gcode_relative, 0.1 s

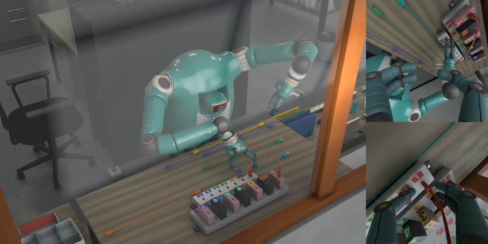R 503 -87 67, 43 29 -85, 44 75 48, 39, tips 0 -32 147, 12 24 146, -12 24 146. L 457 58 280, -22 -38 -90, 69 -71 13, 36, tips 0 27 129, 12 -26 130, -12 -26 131. Base. Camera 1543 -1010 1233, -72 42 -55, 53 85 -4

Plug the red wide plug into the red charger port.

T1 G91 G1 X-13.9 Y3.9 Z6.9 A0.0 B0.0 C0.0 S42.4
T1 M100 (thumb) 0.0 4.3 -0.7
T2 G91 G1 X-2.1 Y-1.3 Z0.2 A0.2 B-0.3 C-0.5 S25.9
T2 M100 (thumb) 0.0 -5.5 0.0
T2 M100 (index) 0.0 5.5 0.0
T2 M100 (middle) 0.0 5.5 0.0
